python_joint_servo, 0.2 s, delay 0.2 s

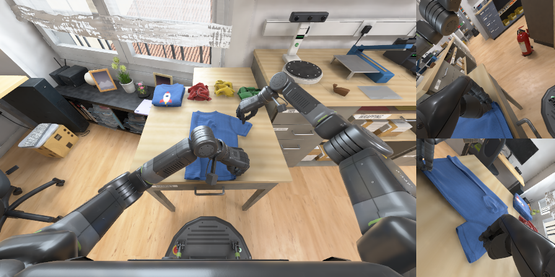R joints 72 30 -63 57 98 -76 -74, 594 -180 819, 7 -2 -100, -1 100 -2, 0, tips 15 53 116, 24 53 127, 4 50 121, -12 60 122, -27 60 109. L joints 42 11 -57 110 54 -78 -17, 329 -108 810, 0 -8 -100, -1 100 -8, 0, tips 14 -41 125, 21 -51 126, 4 -50 127, -13 -47 121, -28 -49 109. Torso joints 245. Base. Head 0 49. Camera 112 -1 1324, 59 0 -80, 0 -100 0
right.servo_j([1.259, 0.532, -1.097, 0.998, 1.715, -1.327, -1.285])
right.gripper.move(0.000)
right.move_thumb(0.015, 0.053, 0.116)
right.move_index(0.024, 0.053, 0.127)
right.move_middle(0.004, 0.050, 0.121)
right.move_ring(-0.012, 0.060, 0.122)
right.move_little(-0.027, 0.060, 0.109)
left.servo_j([0.736, 0.190, -0.996, 1.928, 0.946, -1.358, -0.291])
left.gripper.move(0.000)
left.move_thumb(0.014, -0.041, 0.125)
left.move_index(0.021, -0.051, 0.126)
left.move_middle(0.004, -0.050, 0.127)
left.move_ring(-0.013, -0.047, 0.121)
left.move_little(-0.028, -0.049, 0.109)
torso.move(0.245)
base.move(0.000, 0.000, 0.000)
head.move(0.001, 0.850)

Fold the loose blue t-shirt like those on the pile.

right.servo_j([1.248, 0.538, -1.089, 0.996, 1.723, -1.325, -1.299])
right.gripper.move(0.018)
right.move_thumb(0.013, 0.028, 0.123)
right.move_index(0.024, 0.065, 0.128)
right.move_middle(0.004, 0.065, 0.125)
right.move_ring(-0.012, 0.064, 0.121)
right.move_little(-0.028, 0.066, 0.109)
left.move_thumb(0.017, -0.066, 0.114)
left.move_index(0.020, -0.038, 0.121)
left.move_middle(0.005, -0.040, 0.122)
